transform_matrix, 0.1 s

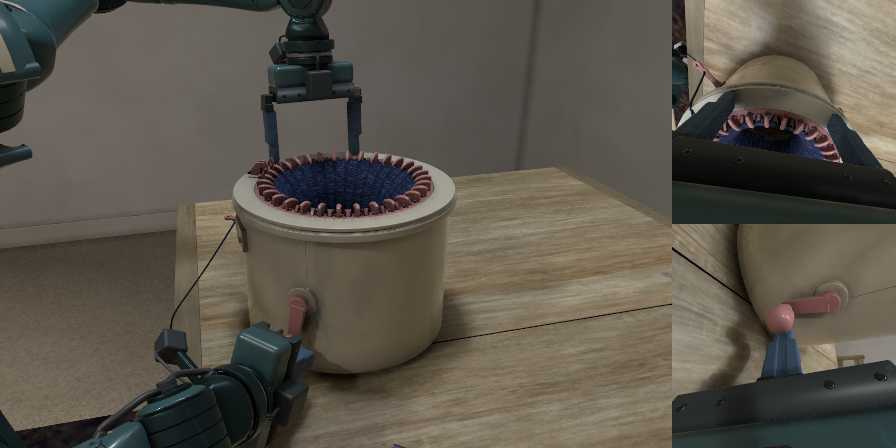R 335 349 55, -13 94 -33, 12 34 93, 0. L 199 593 213, 6 -5 -100, 62 79 0, 110. Camera 643 -69 448, -48 78 -40, 85 52 -2
right matrix: -0.984 0.119 -0.130 0.335 -0.082 0.345 0.935 0.349 0.156 0.931 -0.329 0.055; gripper: 0.000
left matrix: -0.784 0.618 0.063 0.199 0.616 0.786 -0.049 0.593 -0.080 0.000 -0.997 0.213; gripper: 0.110

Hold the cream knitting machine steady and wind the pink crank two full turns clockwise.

right matrix: -0.978 0.098 -0.187 0.305 -0.142 0.351 0.926 0.346 0.156 0.931 -0.330 0.054
left matrix: -0.784 0.617 0.060 0.199 0.615 0.787 -0.055 0.594 -0.082 -0.006 -0.997 0.202
